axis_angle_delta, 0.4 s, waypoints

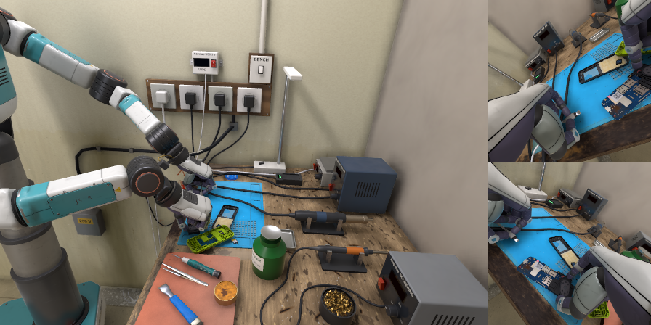R 509 -336 18, 2 17 -99, 99 -14 0, 17, tips 15 18 122, 15 67 123, 7 33 73, -8 29 66, -17 31 58. L 555 -183 11, 0 -2 -100, -98 22 0, 0, tips 18 -37 104, 19 -57 103, 7 -33 73, -8 -28 67, -17 -30 59. Camera 410 -900 482, 34 83 -43, 93 -36 4

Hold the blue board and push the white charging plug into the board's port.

right position: 0.0 0.0 -0.3; rotation: 0.13 -0.98 -0.14 0.1; gripper: 0.1; thumb: 0.4 3.9 -1.5; index: 0.7 -3.6 -1.4; middle: 0.0 0.0 0.0; ring: 0.0 0.0 -0.2; little: 0.1 0.0 0.2
left position: -0.1 0.0 0.0; rotation: -0.39 0.92 -0.03 0.3; gripper: 0.0; thumb: 0.1 -1.7 -1.2; index: 0.4 1.7 -1.3; ring: 0.0 -0.1 -0.1; little: 0.1 -0.1 0.1
